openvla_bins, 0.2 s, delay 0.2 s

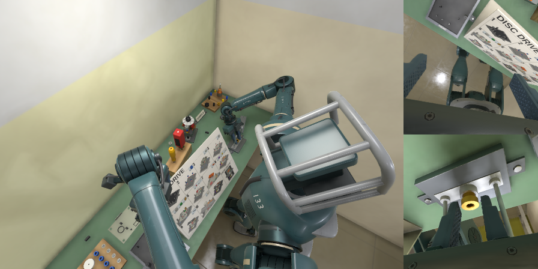R 206 30 1118, 37 80 48, 70 -58 43, 27. L -116 181 525, 1 60 80, 23 -78 58, 110. Base. Camera 958, -1 -60 -80

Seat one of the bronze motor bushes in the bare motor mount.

128 126 124 128 128 128 63 128 128 128 128 128 128 255 128 128 128
